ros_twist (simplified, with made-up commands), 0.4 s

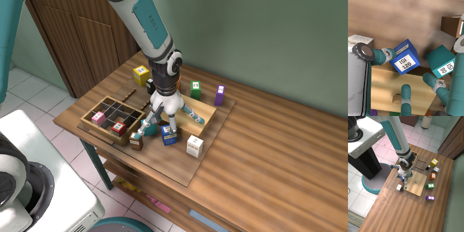R 487 44 109, 0 0 -100, 50 87 0, 61, tips 0 -39 146, 112 -36 130, 22 31 146, -22 31 147, -109 -35 133. Base. Camera 149 -304 685, 48 46 -75, 68 -73 -1

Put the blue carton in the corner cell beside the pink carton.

twist: {linear: {x: 0.003, y: -0.001, z: -0.059}, angular: {x: 0.00, y: -0.02, z: 0.00}}
gripper: {position: 0.047}
thumb: {thumb_x: 0.000, thumb_y: 0.018, thumb_z: -0.001}
index: {index_x: 0.000, index_y: 0.000, index_z: 0.000}
middle: {middle_x: -0.007, middle_y: -0.012, middle_z: 0.000}
ring: {ring_x: 0.010, ring_y: -0.012, ring_z: 0.000}
little: {little_x: 0.000, little_y: 0.000, little_z: 0.000}
cmd_vel: {linear: {x: 0.000, y: 0.000}, angular: {z: 0.000}}
